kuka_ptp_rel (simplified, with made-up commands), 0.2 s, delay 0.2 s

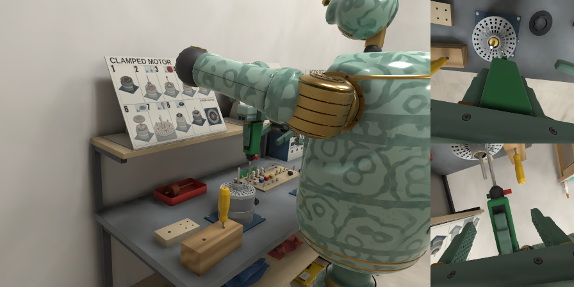R joints 36 62 -45 129 120 -45 -35, 362 -96 291, 12 93 -36, -99 13 1, 85. L joints 105 9 -96 102 130 -101 116, 378 -24 289, 0 1 -100, -13 -99 -1, 42. Torso joints 392. Base. Camera -194 779 548, 65 -71 -27, -73 -68 5

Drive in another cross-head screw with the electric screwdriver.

R: PTP_REL {A1 0.14, A2 -0.14, A3 -0.10, A4 -0.07, A5 -0.15, A6 -0.06, A7 0.19}
L: PTP_REL {A1 -0.86, A2 0.13, A3 -0.44, A4 0.15, A5 -1.19, A6 0.57, A7 -0.21}
L: GRIP(31.7)
